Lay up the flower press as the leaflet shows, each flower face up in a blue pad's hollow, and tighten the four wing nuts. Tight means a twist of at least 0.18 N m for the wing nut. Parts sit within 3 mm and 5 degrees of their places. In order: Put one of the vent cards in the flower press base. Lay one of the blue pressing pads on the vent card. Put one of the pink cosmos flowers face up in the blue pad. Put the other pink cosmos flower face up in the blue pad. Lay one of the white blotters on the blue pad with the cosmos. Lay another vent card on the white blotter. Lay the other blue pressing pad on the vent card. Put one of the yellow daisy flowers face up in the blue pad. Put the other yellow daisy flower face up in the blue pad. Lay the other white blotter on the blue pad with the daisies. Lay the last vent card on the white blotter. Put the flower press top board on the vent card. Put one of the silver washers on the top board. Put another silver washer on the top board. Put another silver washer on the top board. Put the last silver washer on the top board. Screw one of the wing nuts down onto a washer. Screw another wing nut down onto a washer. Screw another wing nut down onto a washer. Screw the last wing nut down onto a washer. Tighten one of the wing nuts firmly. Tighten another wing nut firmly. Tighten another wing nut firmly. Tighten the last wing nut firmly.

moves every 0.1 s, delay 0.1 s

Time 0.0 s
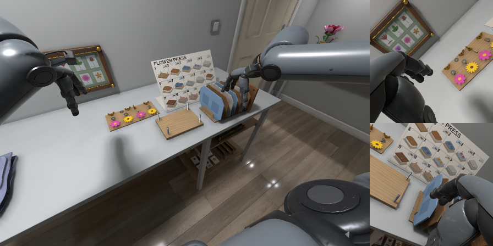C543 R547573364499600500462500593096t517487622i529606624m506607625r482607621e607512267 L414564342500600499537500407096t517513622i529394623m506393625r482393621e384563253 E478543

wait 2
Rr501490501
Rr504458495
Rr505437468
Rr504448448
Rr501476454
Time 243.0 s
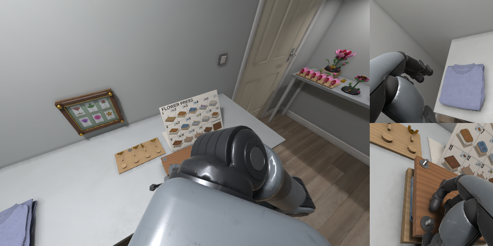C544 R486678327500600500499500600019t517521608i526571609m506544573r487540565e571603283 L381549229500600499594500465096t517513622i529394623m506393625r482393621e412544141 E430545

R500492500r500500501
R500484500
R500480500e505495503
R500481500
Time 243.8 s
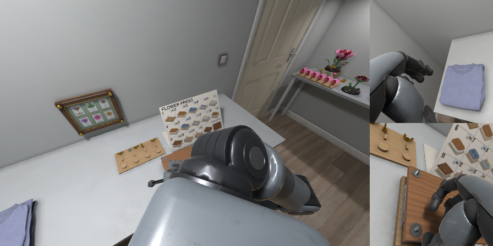C544 R486669327500600500499500600019t517521608i526571609m506544575r487540566e573600283 L381549229500600499594500465096t517513622i529394623m506393625r482393621e412544141 E430545

R478502504500491500500
R466504508500487500500
R457505512500484500500e477517530
R453505515500482500500e474516534
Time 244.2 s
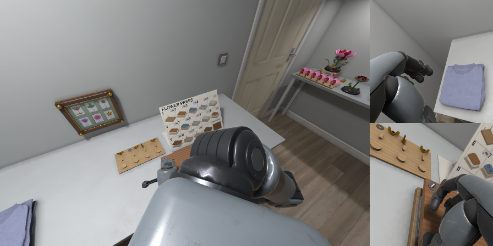C544 R475670330500600500484500599019t517521608i526571609m506544575r487540566e568605289 L381549229500600499594500465096t517513622i529394623m506393625r482393621e412544141 E430545

R453505518500482500500e472513534
R454504522500482500500e471510534
R455504524500482500500e471506535
R456505527499482501500
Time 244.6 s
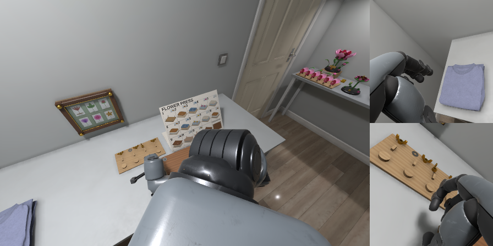C544 R454672338501600500457500590019t517521608i526571609m506544575r487540566e556611304 L381549229500600499594500465096t517513622i529394623m506393625r482393621e412544141 E430545

R457505529499482501500
R458505530500483500500
R458505530500483500500
R460506531500482501500e467491532
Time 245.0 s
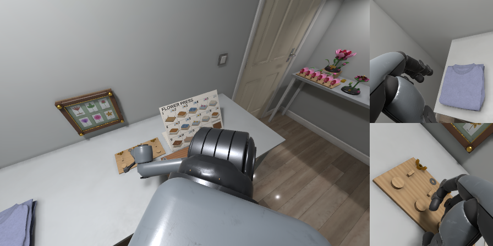C544 R435675351501600500435500576019t517521608i526571609m506544575r487540566e542612318 L381549229500600499594500465096t517513622i529394623m506393625r482393621e412544140 E430545

R462506534500482501500
R466505537500482500500
R470505539499482500500
R474506540499482501500
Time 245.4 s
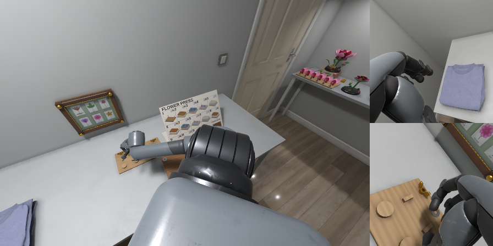C544 R419677366501600500416501555019t517521608i526571609m506544575r487540566e526607332 L381549229500600499594500465096t517513622i529394623m506393625r482393621e412544141 E430545

R477507539500483501500
R485512528500488500500
R493516515500494500500
R498513504
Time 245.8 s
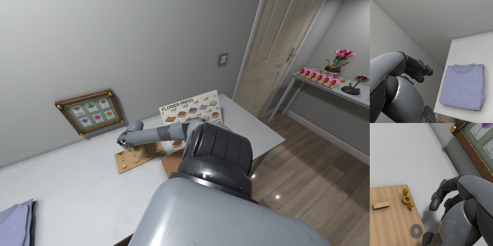C544 R410682380501600500407501536019t517521608i526571609m506544575r487540566e510599340 L381549229500600499594500465096t517513622i529394623m506393625r482393621e412544140 E430545

hold
hold
hold
hold
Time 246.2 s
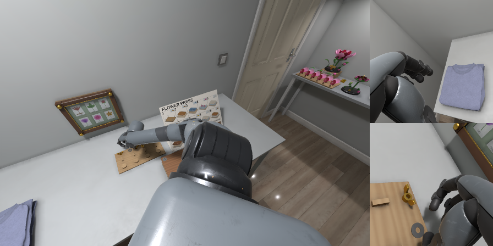C544 R410684381500600500406500535019t517521608i526571609m506544575r487540566e507600340 L381549229500600499594500465096t517513622i529394623m506393625r482393621e412544141 E430545

hold
R501506499t500501500
R502511498t500504499i500497499m500500499
R502513498t500502500i500498500m500500501
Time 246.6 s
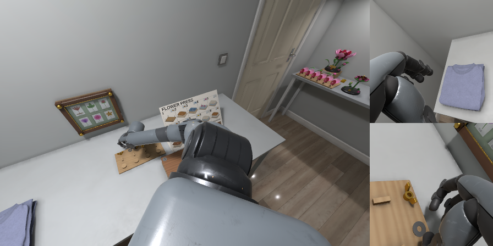C544 R410686381500600500406500535019t517522608i526571609m506544575r487540566e507600339 L381549229500600499594499465096t517513622i529394623m506393625r482393621e412544141 E430545

R502512499t500502500m500500501
R501510500t501507498i500493498m500500498r500500498
R500509500t500503500i500497500m500500499r500500501
Rt500504499i499496499m500500499r500500499
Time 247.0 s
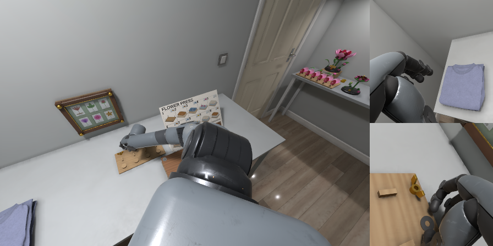C544 R410691380500600500406500535011t518527607i526566607m506544574r487540565e505602337 L381549229500600499594500465096t517513622i529394623m506393625r482393621e412544141 E430545

Rt499498501i500501502m500500501r500500501
R501500500t500499500i500498500
Rt500498501i500502501m500500501
hold
R500500500
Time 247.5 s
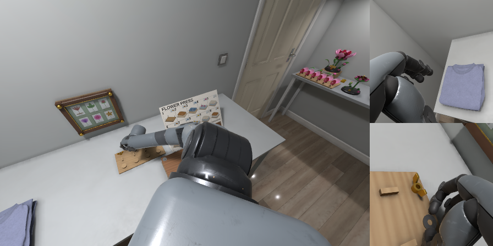C544 R411691380500600500406500535011t517527607i526565608m506544575r487540566e505602337 L381549229500600499594500465096t517513622i529394623m506393625r482393621e412544141 E430545

Rt500505500i500496500
hold
hold
Rt500498500i500499500
Rt501501499i500498499m500500499r500500499
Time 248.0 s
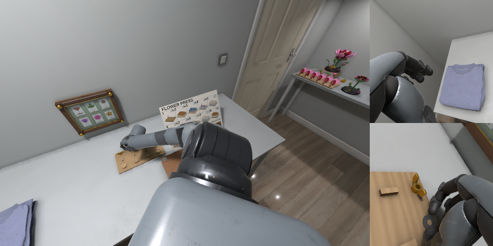C544 R410691380500600500406500535008t517529608i525563609m506544575r487540566e505602337 L381549229500600499594500465096t517513622i529394623m506393625r482393621e412544141 E430545

Rt501502498i500497498m500500497r500500497
Ri500497499
Rt500503499m500500497r500500497
Rm500500497r500500497
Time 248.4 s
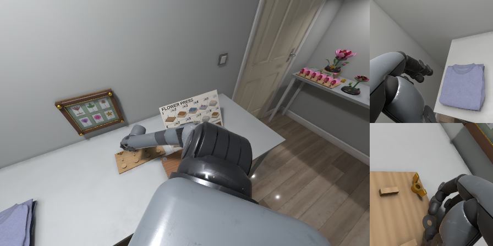C544 R411691380500600500406500535008t518529607i525563608m506544572r487540564e505602337 L381549229500600499594500465096t517513622i529394623m506393625r482393621e412544141 E430545

Ri500496499m500500497r500500497
Rt501504499m500500497r500500497
hold
R500501500500499500500m500500497r500501498e500509491
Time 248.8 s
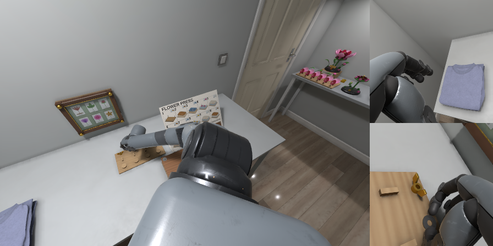C544 R410691380500600500406500535008t517529607i525562609m506544569r487540561e505602337 L381549229500600499594500465096t517513622i529394623m506393625r482393621e412544141 E430545

Re499516484
R500501499500500500500e498517482
Rm500501499r500501499e496515481
Re494514481
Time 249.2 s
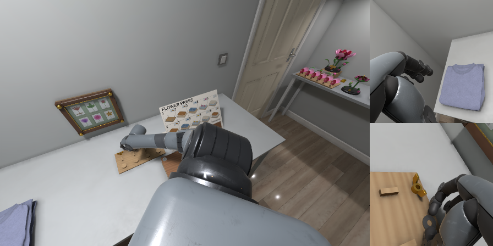C544 R410691380500600500406500534008t517529607i525562609m506544566r487541559e504607332 L381549229500600499594500465096t517513622i529394623m506393625r482393621e412544141 E430545

Re492513481
Re490512480
Re488510480
Re487508481
